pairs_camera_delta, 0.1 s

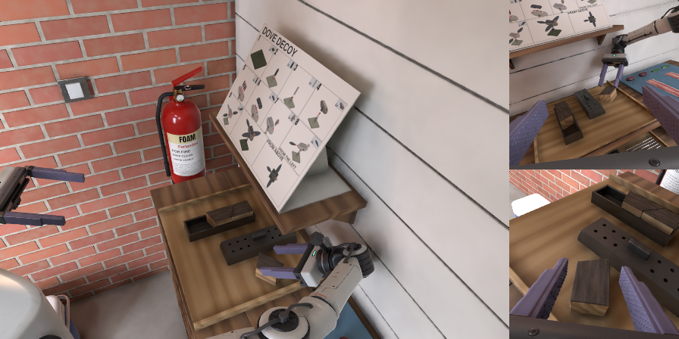R 49 252 977, -72 17 67, 49 -56 67, 70. L -444 68 846, 98 11 16, 4 67 -74, 128. Camera 901, 2 -76 -64

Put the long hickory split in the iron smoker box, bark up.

R: position x=-1 y=+2 z=+3 rotation rx=-0.1 ry=+0.2 rz=+0.0 | L: position x=+0 y=+0 z=+0
